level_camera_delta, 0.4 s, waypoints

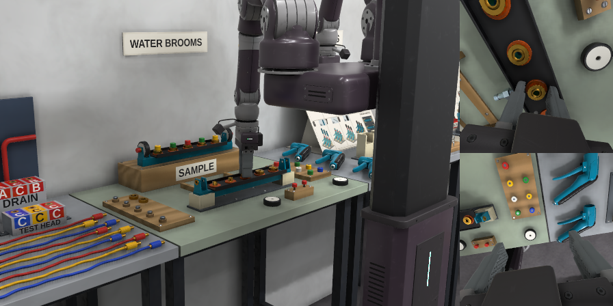R 309 223 1815, 0 100 0, 73 0 68, 94. L 48 425 1581, -1 100 0, 18 0 -98, 34. Base. Camera 1298, 0 23 97, 100 0 0

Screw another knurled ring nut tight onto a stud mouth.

R500500500 L499488499500500500500 B500500500
